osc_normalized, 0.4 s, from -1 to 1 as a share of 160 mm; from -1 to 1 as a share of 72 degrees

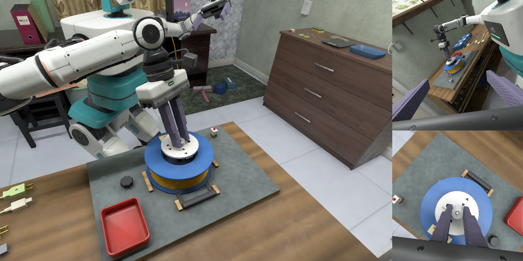R 484 -315 910, 32 -6 -94, -17 -99 1, 24. L 322 270 1068, 12 -96 -26, -91 0 -42, 128. Base. Camera 676 -695 1282, -29 73 -62, 92 40 4

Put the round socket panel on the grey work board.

[0.408, 0.368, 0.035, 0.004, 0.002, -0.002, 1.00, 0.000, 0.000, 0.000, 0.000, 0.000, 0.000, -1.00, 0.000, 0.000, 0.000]
